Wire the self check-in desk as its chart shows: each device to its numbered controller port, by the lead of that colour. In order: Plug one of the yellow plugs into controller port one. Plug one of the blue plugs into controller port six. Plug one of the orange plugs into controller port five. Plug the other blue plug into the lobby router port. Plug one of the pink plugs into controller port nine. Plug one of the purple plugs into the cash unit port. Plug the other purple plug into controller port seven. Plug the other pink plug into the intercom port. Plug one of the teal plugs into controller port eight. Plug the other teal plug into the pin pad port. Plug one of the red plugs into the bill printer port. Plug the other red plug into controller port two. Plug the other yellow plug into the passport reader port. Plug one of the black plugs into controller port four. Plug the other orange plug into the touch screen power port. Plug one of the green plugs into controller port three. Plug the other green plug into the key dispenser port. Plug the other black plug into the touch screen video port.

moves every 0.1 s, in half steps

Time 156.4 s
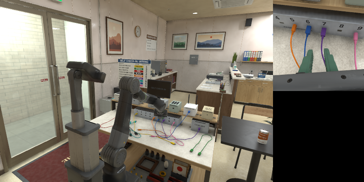C514 R560644565515576563597499477024e492549475

R482506473501460502500
R484506472499460503500
R483506471498460501500
R482506469500460500500
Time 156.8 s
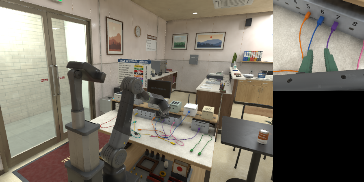C514 R556646559495576564600500507024e496549473

R482506469500462500500
R483506468500462500500
R483506468500460500500
R483506468500460500500
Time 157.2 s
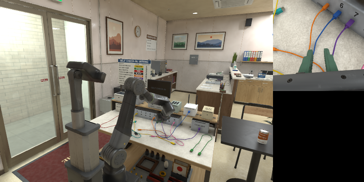C514 R553647552477576560593500536024e500550473

R483508468500462500500
R482506466500462500500
R482506466500462500500
R482508466500462500500
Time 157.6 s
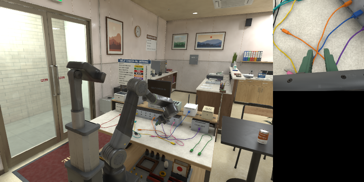C514 R549649545461576552580499561024e504552474

R484508465500460500500
R485506467500460500500
R485506467498462501500
R484506465498462501500
